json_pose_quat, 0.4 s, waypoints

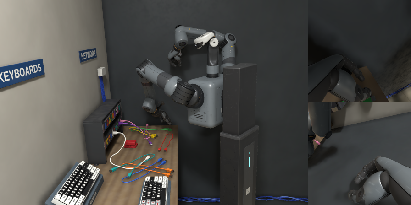R 433 -165 459, 9 -66 -74, 97 23 -9, 9, tips 25 28 124, 25 64 124, 6 44 75, -13 40 67. L 481 -106 49, -46 -28 -84, -59 81 5, 9, tips 26 -28 124, 25 -64 125, 6 -43 75, -13 -40 67. Base. Camera -759 1256 674, 69 -68 -25, -71 -70 -5
{"right": {"position": [0.433, -0.165, 0.459], "rotation": [0.252, 0.565, 0.744, -0.253], "gripper": 0.009, "thumb": [0.025, 0.028, 0.124], "index": [0.025, 0.064, 0.124], "middle": [0.006, 0.044, 0.075], "ring": [-0.013, 0.040, 0.067]}, "left": {"position": [0.481, -0.106, 0.049], "rotation": [0.276, 0.302, -0.910, 0.064], "gripper": 0.009, "thumb": [0.026, -0.028, 0.124], "index": [0.025, -0.064, 0.125], "middle": [0.006, -0.043, 0.075], "ring": [-0.013, -0.040, 0.067]}, "base": [0.000, 0.000, 0.000]}

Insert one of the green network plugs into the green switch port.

{"right": {"position": [0.432, -0.165, 0.460], "rotation": [0.253, 0.565, 0.744, -0.253], "gripper": 0.010, "index": [0.026, 0.064, 0.124], "ring": [-0.013, 0.041, 0.067]}, "left": {"position": [0.454, -0.094, 0.024], "rotation": [0.274, 0.308, -0.909, 0.065], "gripper": 0.010, "thumb": [0.026, -0.027, 0.124], "index": [0.025, -0.064, 0.124]}}
